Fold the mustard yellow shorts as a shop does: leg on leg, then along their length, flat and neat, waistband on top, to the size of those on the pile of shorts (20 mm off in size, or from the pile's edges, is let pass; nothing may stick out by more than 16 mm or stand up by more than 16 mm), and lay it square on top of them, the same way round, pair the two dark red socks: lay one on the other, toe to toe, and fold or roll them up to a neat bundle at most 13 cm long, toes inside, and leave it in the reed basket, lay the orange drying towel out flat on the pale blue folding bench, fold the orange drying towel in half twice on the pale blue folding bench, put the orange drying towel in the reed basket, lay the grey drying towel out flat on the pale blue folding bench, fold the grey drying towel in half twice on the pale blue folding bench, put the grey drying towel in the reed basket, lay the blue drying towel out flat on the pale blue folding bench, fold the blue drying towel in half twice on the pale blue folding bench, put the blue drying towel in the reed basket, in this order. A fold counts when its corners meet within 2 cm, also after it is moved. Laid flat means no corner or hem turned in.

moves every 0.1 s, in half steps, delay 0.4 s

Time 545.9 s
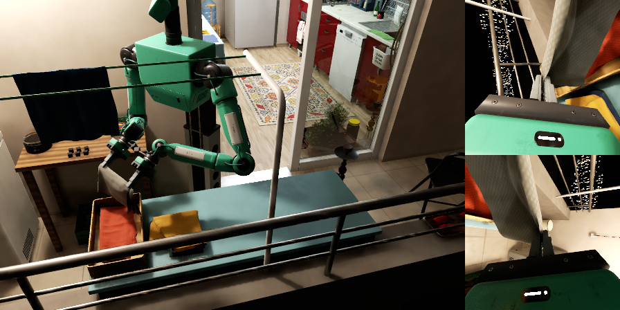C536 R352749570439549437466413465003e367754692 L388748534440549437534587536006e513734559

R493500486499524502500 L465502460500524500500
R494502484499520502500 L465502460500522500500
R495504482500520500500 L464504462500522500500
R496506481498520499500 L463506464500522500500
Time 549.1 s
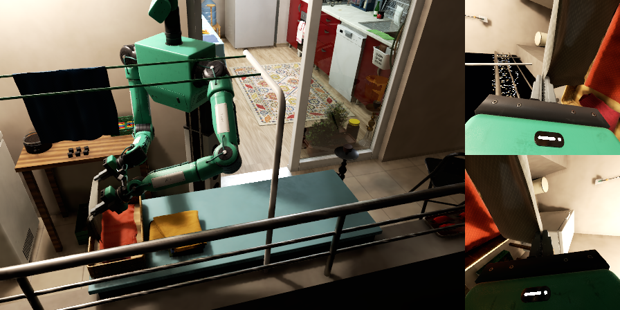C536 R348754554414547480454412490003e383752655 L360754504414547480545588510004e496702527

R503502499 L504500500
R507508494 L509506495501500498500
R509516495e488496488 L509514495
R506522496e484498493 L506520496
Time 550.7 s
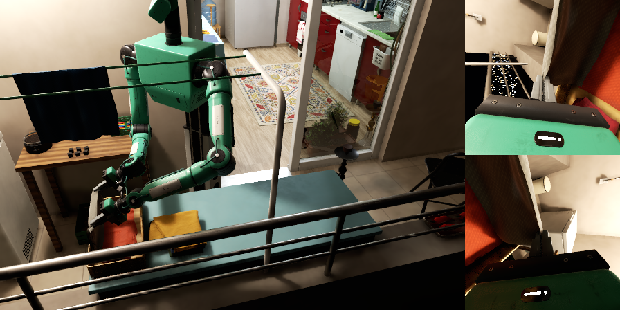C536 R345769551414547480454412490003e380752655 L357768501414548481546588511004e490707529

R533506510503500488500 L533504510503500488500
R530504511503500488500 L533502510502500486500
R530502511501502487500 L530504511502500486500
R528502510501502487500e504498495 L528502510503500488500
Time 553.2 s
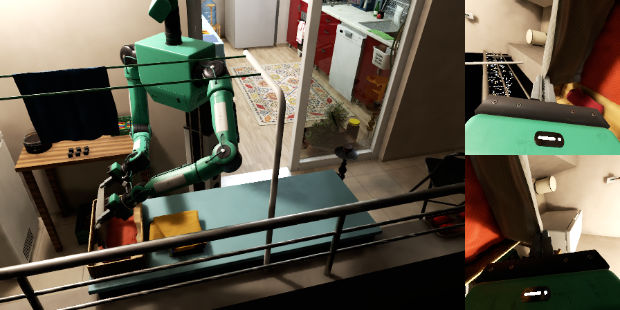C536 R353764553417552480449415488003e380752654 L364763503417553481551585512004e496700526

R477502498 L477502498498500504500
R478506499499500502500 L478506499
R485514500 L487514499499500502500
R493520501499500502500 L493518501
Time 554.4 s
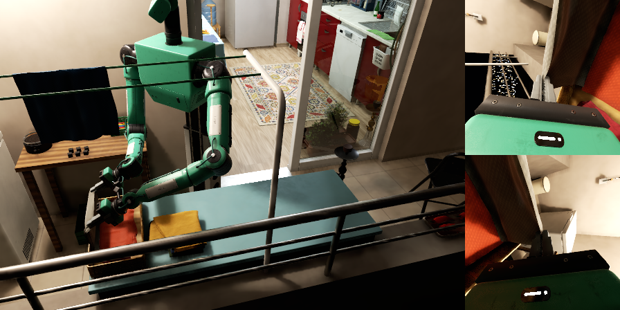C536 R342768550414547480455411490003e374752654 L354767500414547480546588511004e486707528

R498490504 L497488503
R497486503 L497484501
R495482502500500500500 L497482501
R495480502 L497480501
R495482502 L495480502
R493482501 L493482501
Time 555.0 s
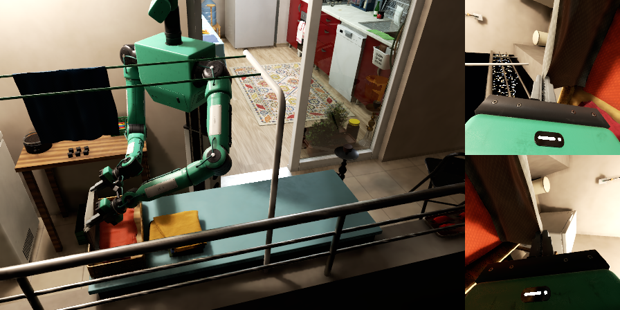C536 R342766551414547480454412490003e374752654 L353766500414547480546588511004e486706528

R491484500 L491484500
R491488500 L491488500
R493494501 L493494501
R495504502 L495502502
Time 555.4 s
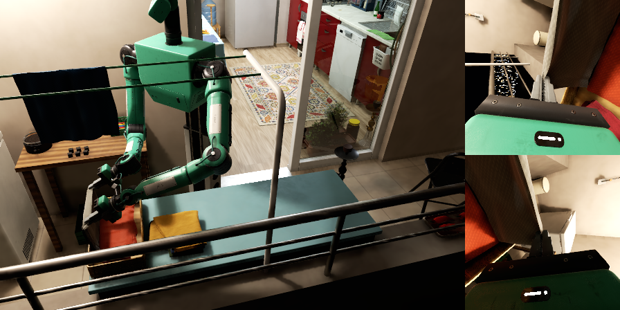C536 R341763550414547480454412490003e373751653 L353762500414547480546588511004e486704527

R498512504 L498510504
R500516504 L500516504
R500516504 L501514503
R501510503 L501510503
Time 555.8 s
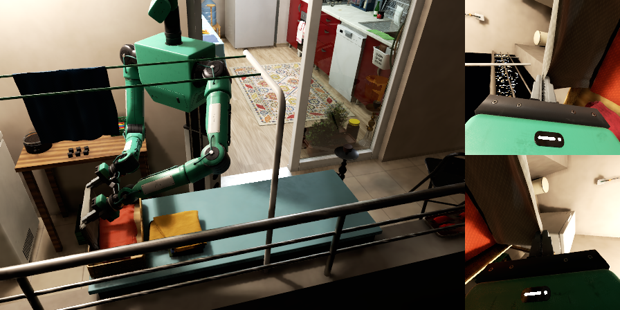C536 R339761550414547480454412490003e372751652 L351761499414547480546588511004e485702526

R501506503501500498500 L501506503
hold
R498500504500500500500
hold
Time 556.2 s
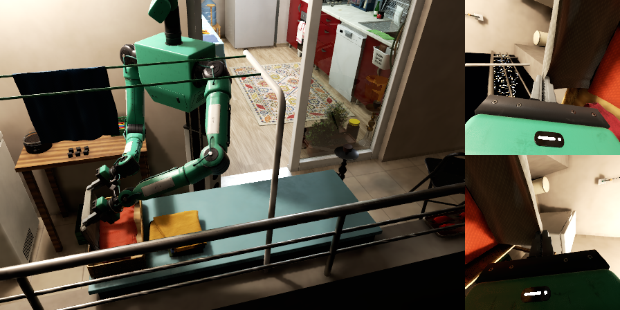C536 R339765550414547480455412490003e373751653 L351764499414547480546588511004e484704527

hold
hold
R505496504 L505496504
R511494505 L511496505
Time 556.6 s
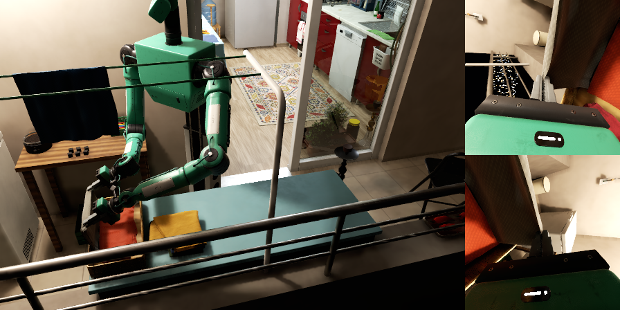C536 R339766550414547480454412489003e373751653 L351765499414547480546588511004e484705527

R515494506e500500496 L515496506501502498500
R519494506501500498500 L518494508
R519496506 L521494507499500497500
R520498509500502496500 L521496507500500496500
R520498509500502496500 L520498509502500496500
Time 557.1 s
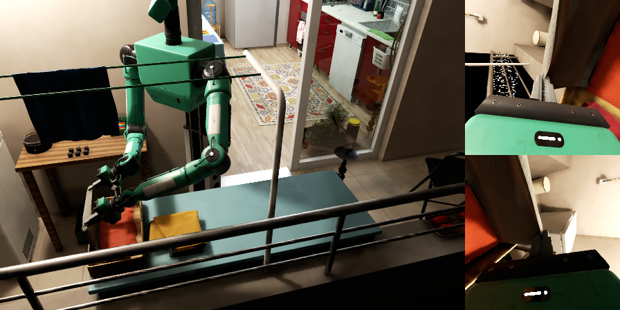C536 R342765550414547480454412489003e373752653 L353765500414548481546588511004e486704527

R518498508500500496500 L521498507502500496500
R520500509500500496500 L521498507501500494500
R520500509502500495500 L518496508501500494500
R521498507502500495500 L521500507501500494500
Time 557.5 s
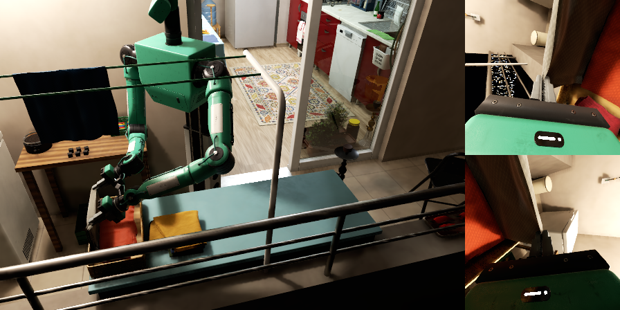C536 R346765551415549481452413489003e375752653 L357764501415549481548587511004e489703526

R521498507501500494500 L521500507501500494500
R520500509501500494500 L521500507501500494500
R518502508501500494500 L520502509501500494500
R513504506 L515502506
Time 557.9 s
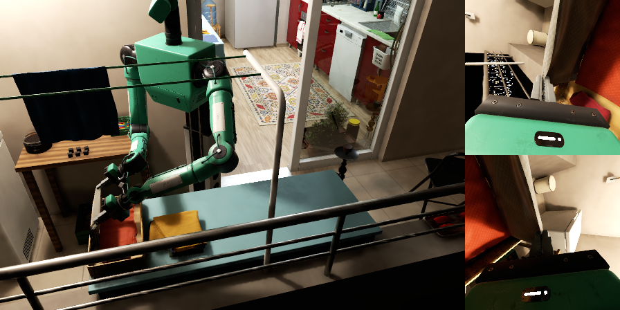C536 R350765552417553481449415488003e378752654 L362764502417553481552585512004e492700525

R508502506501500498500 L506500505501500498500
R505500504501500498500 L502500505
hold
hold
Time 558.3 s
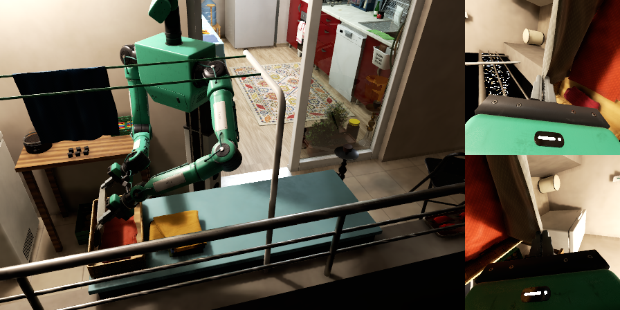C536 R354765553420556481445417488003e381752654 L366765503420557482555582512004e495697524

R498498504
hold
hold
hold
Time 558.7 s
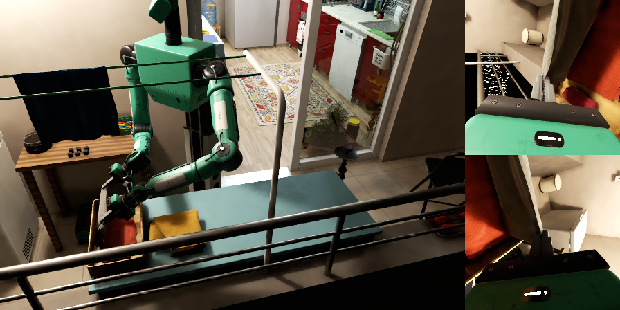C536 R355766553420557481444418487003e382752654 L367765503420557482556582513004e496697524

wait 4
R497494503499500502500 L499496502
R493488501498500504500 L496496500
R487484499499502506500 L493496501
R481482498499502508500 L491496500
R477486497498500510500 L491496500499500502500
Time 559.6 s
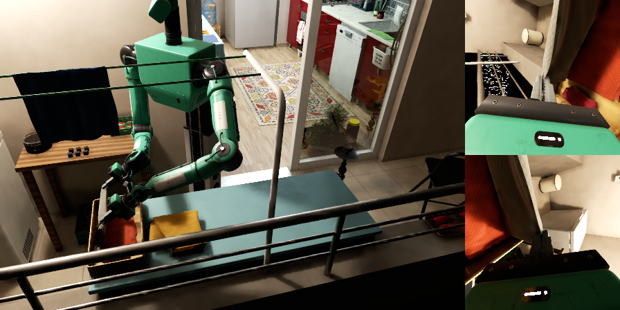C536 R355765553420557481444418487003e382752654 L367765503420557482556582513004e496697524

R476490496496500509500 L491496500
R476494496497500507500 L491496500
R475498498 L491496500499500502500
R475498498498500504500 L490498502
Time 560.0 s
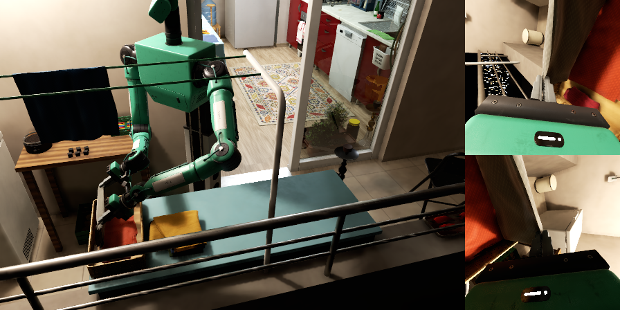C536 R352762552417553481449415488003e380752653 L365765503420557482555582513004e495697524

R476498496498500504500 L490500502499498502500
R476498496500500504500 L491498500498498504500
R476498496500500504500 L493498501
R479502497498500505500 L495500502
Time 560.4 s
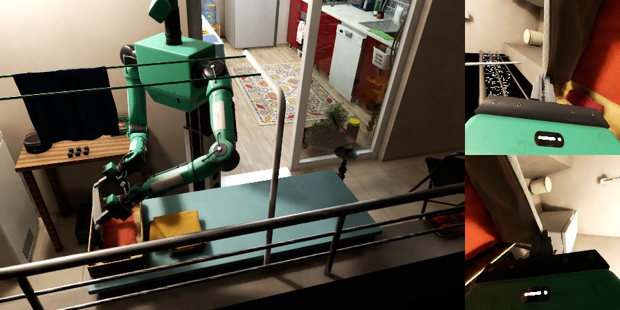C536 R347762551415549480453413489003e377752653 L363765502419556482554583513004e493697524

R483508499 L495500502499500502500
R488516501 L497500503
R495520502 L499500502
R500522504 L501502503498500499500
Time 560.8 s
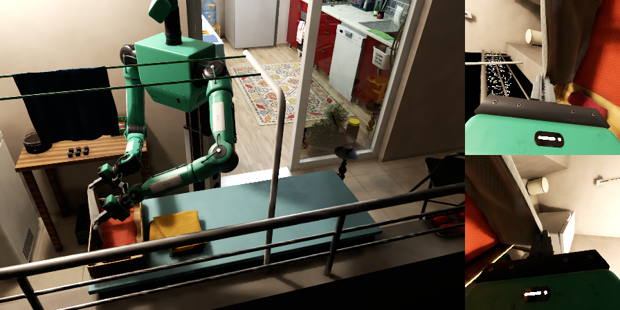C536 R342762549413546480456411490003e374751652 L361765502418554481553584513004e492699525

R502518505501502498500 L503504503
R510512507502502496500 L505502502499500497500
R520504509501500494500 L510500502502500496500
R524500511501500492500 L511500505
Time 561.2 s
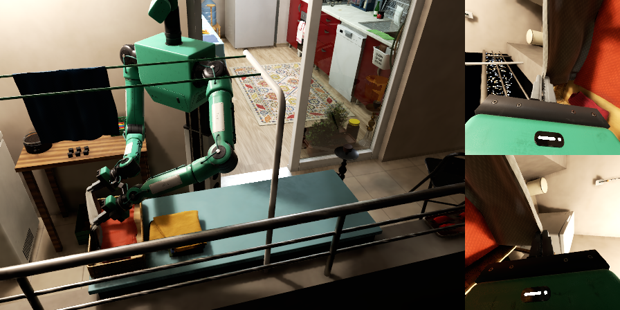C536 R340766549413545480457410490003e372751652 L361765502418553481552585512004e492700525

R523498512501500494500 L511500505499500497500
R524498511501500494500 L509500504499500497500
R524500511502500495500 L507500503502500496500
R522500510502500495500 L506500505
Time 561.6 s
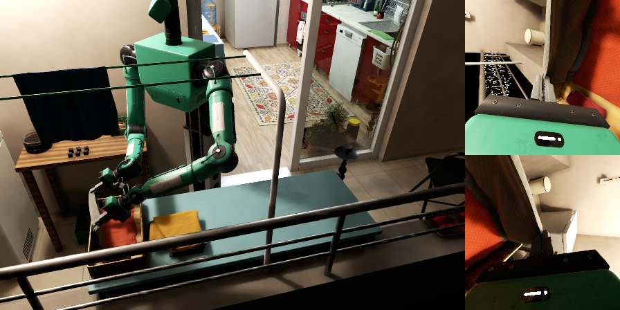C536 R344768550415549480453413489003e375752653 L363766502418555481553584513004e492700525

R522500510501500492500 L508500506500500496500
R524500511501502492500 L511502505500500496500
R524500511501502492500e508498497 L509500504500500496500
R524500511501500492500 L508500506500500496500
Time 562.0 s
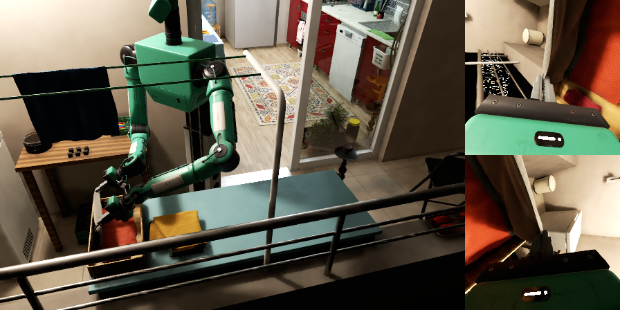C536 R348769552417552481449415488003e378752654 L364767502420557482555582513004e493698524

R522500510501500492500 L506500505500500496500
R516500507 L505500504
R510500507501500498500 L503498503501500498500
R504500506501500498500
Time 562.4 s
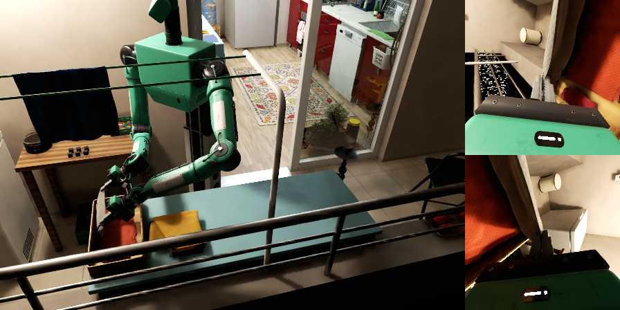C536 R354769553420557482444418487003e380752654 L366768503421559482557581513004e494697524

hold
hold
hold
R499498502
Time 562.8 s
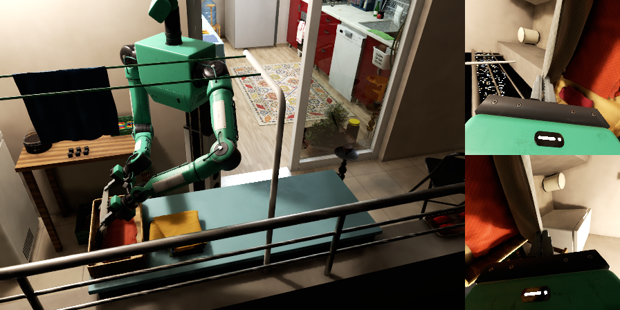C536 R357769554422560482442420486003e383752655 L367768503422560482559580514004e494696523

hold
hold
hold
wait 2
R500498504 L505496504
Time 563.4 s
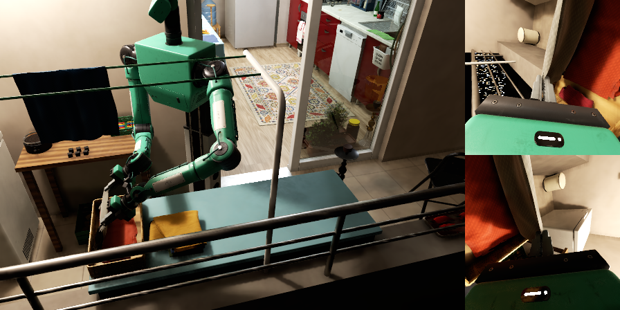C536 R357769554422560482441420486003e383752655 L367768503422561482559580514004e494695523

R503498503 L509496504
R506498505 L513496506
R506498505499500497500 L516494507
R507498503 L518494508499500497500
R507498503501500498500 L517496505
R506500505501500498500 L516496507501500498500
R506500505502500496500 L518498508502500496500
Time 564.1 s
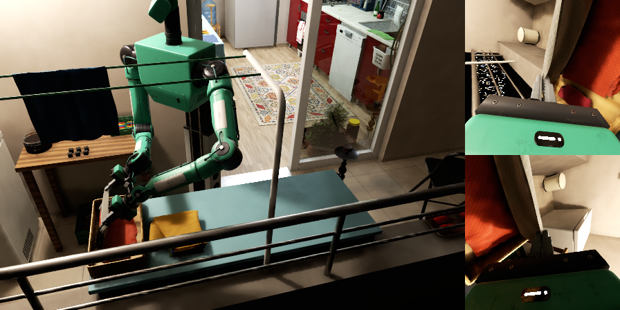C536 R358769554422560482441420486003e383752655 L369768503422561482559580514004e496695523

R508500506500500496500e497500497 L519500506
R506502505500500496500e489500495 L516502507500500496500
R503506503e491498496 L510508507
R501508503501500498500 L505512502
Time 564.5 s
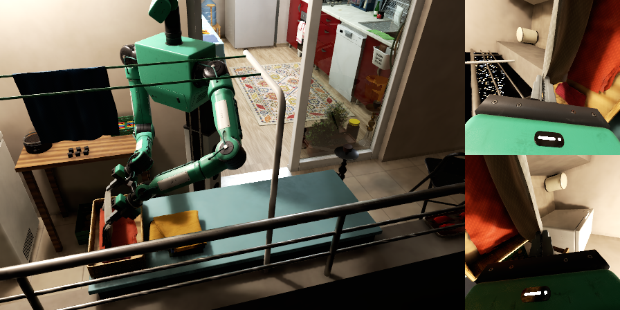C536 R359769554423562482440421486003e384752655 L374767505423562482560579514004e500694523

R500510504501500498500 L501516503501500498500
R500510504 L499514502
R497512503 L497514503
R495510502 L495514502
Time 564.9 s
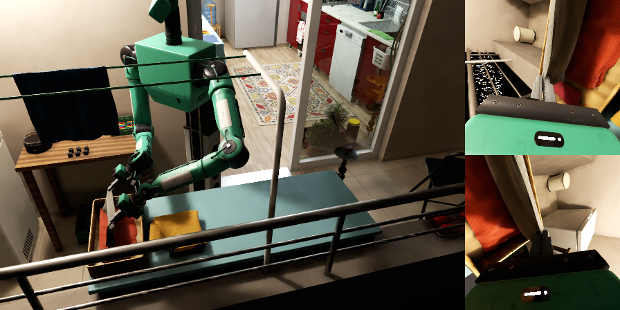C536 R361770555425563482438423486003e383752655 L377768505425564482562577514004e502693523

R497506503 L494508499
R497504503 L493504501
hold
hold
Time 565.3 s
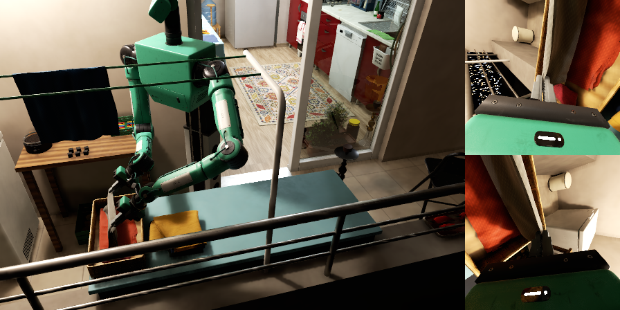C536 R361773555425564482438423486003e383752655 L377772505425564483563577515004e501695524

hold
hold
hold
hold
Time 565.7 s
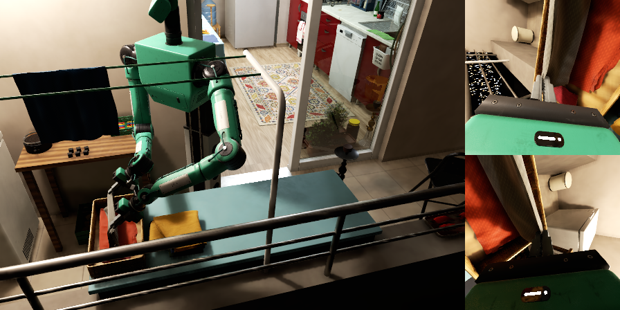C536 R360774555425564482437423486003e383752655 L375774505425564483563577515004e499696524

hold
R498496504 L501494503
R498492504 L501490503
R500488504 L501486503
R500486504 L499484502
R498486504 L499482502
R497488503 L497484501498500499500
R493490501 L492488499
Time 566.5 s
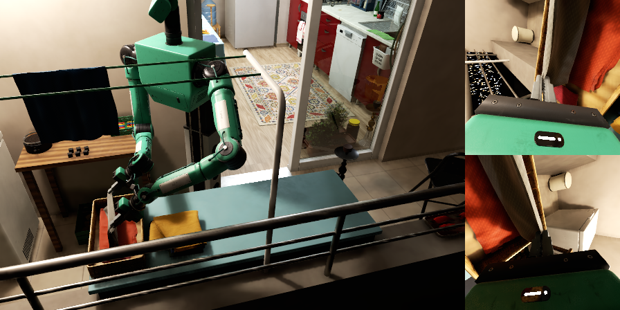C536 R360773555425564482437423486003e383752655 L376772505425564483563577515004e500695524

R491494500 L487492499
R488496501 L485496500
R488498501 L485496500
R488498501 L485496500
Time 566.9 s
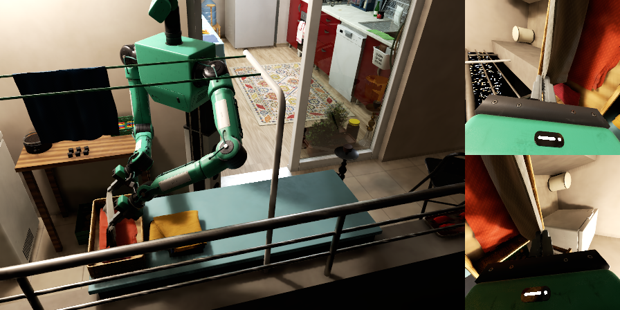C536 R360771555425564482437423486003e383752655 L375769505425564483563577514004e500694523

R488498501 L486498498
R488498501 L486498498
R489500500 L487498499
R491500500 L488498501
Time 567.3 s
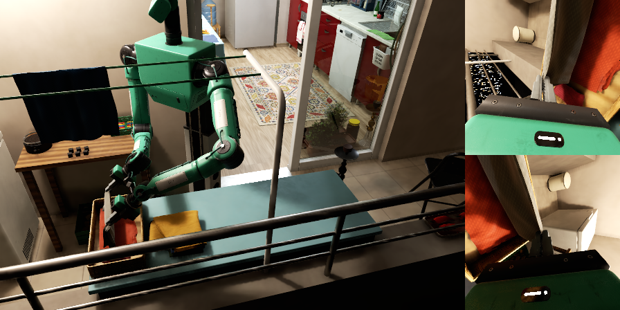C536 R358770554425564482438423486003e382752655 L372769504425564483563577514004e497693523

L493498501
R498498504
hold
hold
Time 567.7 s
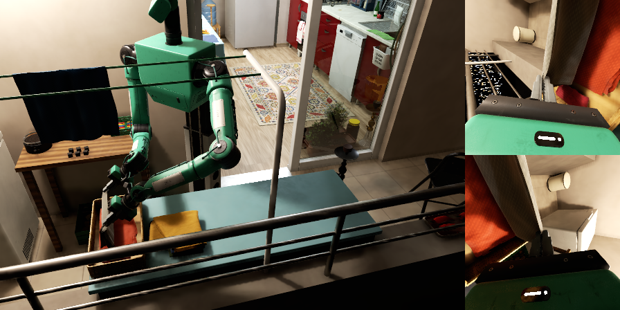C536 R355771553425564482437423486003e380752654 L369769503425564483563577514004e494693522

hold
hold
hold
hold
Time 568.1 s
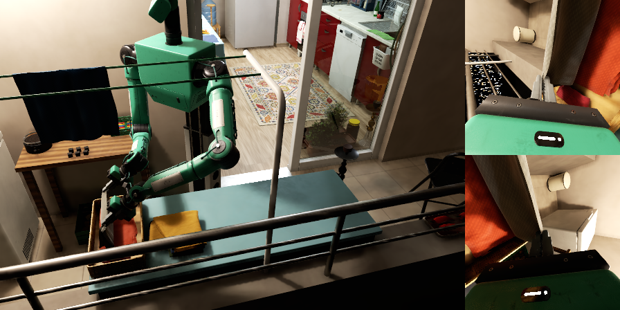C536 R355770553425564482437423486003e380752654 L368769503425564483563577514004e493693522

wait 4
R498490504499502502500 L498490504498500504500
R497484503499502506500 L497484503499500506500
R495476502498500510500 L493478501498500510500
R490472502497500512500 L487474501497500512500
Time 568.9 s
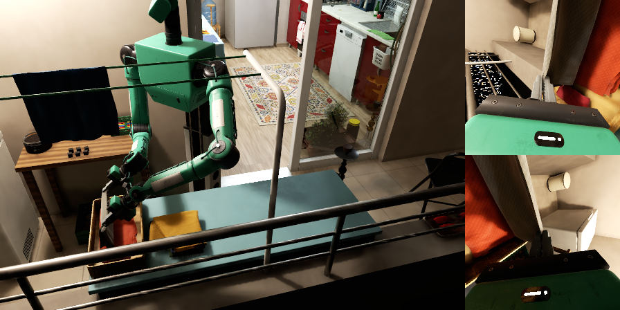C536 R355771553425564482437423486003e380752654 L368769503425564483563577514004e493693522

R484472502497502512500 L482476501497500512500
R480476500497502512500 L478480499497500512500
R479484497498500510500 L475484498497498512500
R477490497498500510500 L473490497496498509500
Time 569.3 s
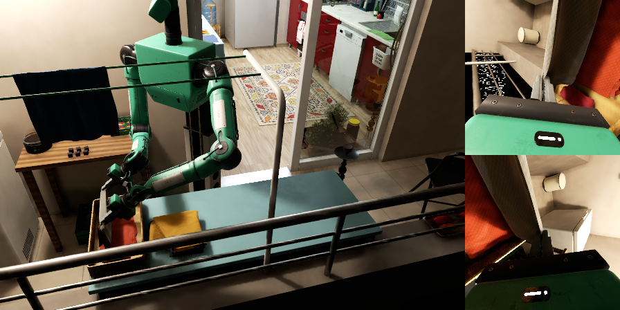C536 R354767553422560482442420487003e380752654 L367766503422560482558580513004e495694523

R475494498499500508500 L474494495497500507500
R475496498 L473498497498500505500
R473498497498500504500 L473498497498500504500
R475500498498500505500 L476498496498500504500
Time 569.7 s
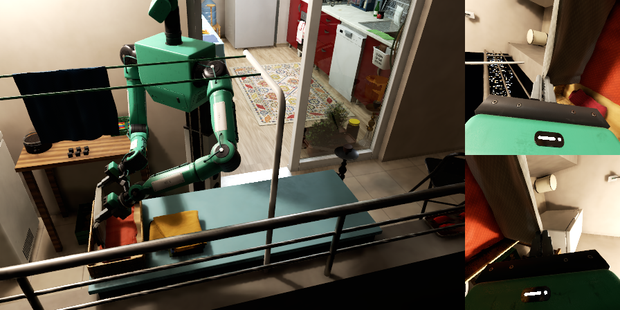C536 R350763552417553481448415488003e377751653 L362762502417552481551585512004e494699525

R477498498498500505500 L476494496498500504500
R478496499498500504500 L476492496498500504500
R481498498498500504500 L479490497
R485502500 L487492501
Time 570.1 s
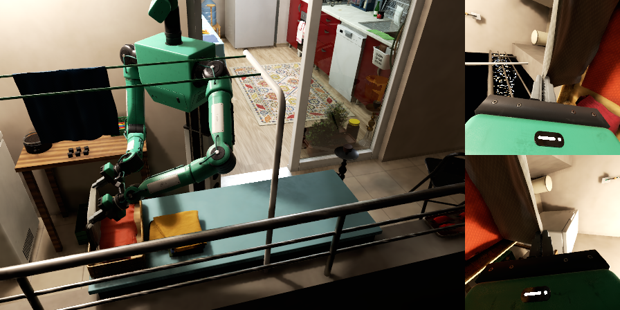C536 R344762551415549481453413489003e373751652 L356762500415548480547587511004e489702526

R490510502 L495504502
R497520503 L499514502
R500524504 L501518503
R505522504501500498500 L505516504501500498500
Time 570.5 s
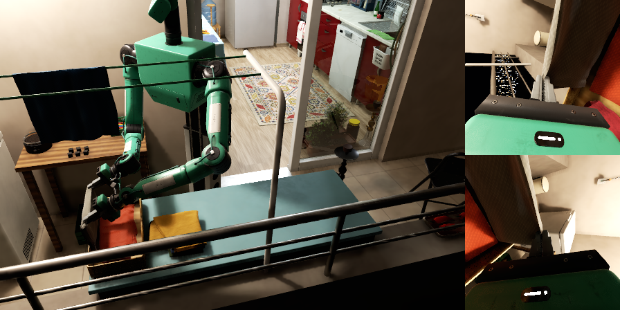C536 R340762550414546480455411490003e371751652 L352761500414547480546588510004e485702526

R515512506502500496500 L515508506500500496500
R523504508502500495500 L523500508500500496500
R528500510501500494500 L526496510502500496500
R528498510501500494500 L526494510502500496500
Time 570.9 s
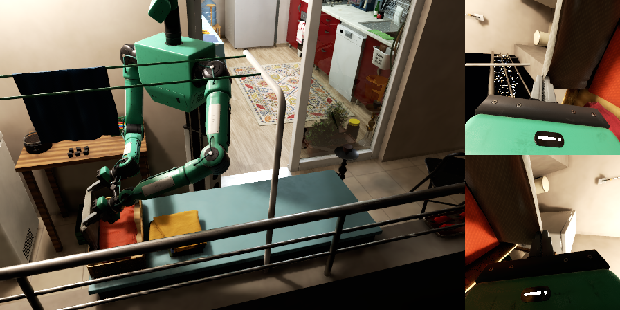C536 R340767550414546480455411490003e370751653 L351764500414547480546588511004e484704527

R526498510501502494500 L525496509500500496500
R525500509501502494500 L524498506501500494500
R526502510503500493500e508500497 L523498508501500494500
R526502510503500493500 L525500509501500494500
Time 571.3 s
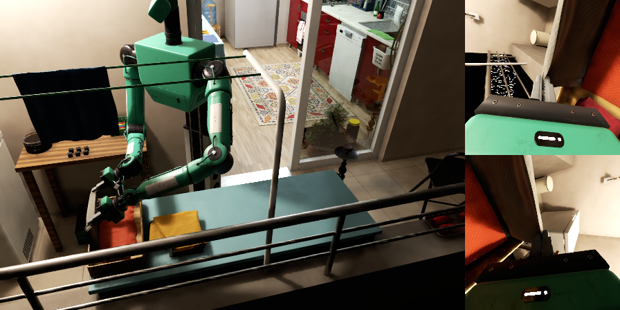C536 R345768551416550481451413489003e373751654 L356765501416550481549587511004e487702526

R526500510501500492500 L525502509501500494500
R526500510501500492500 L521500507502500495500
R518500508501500494500 L516500507502500495500
R510500507 L511500505
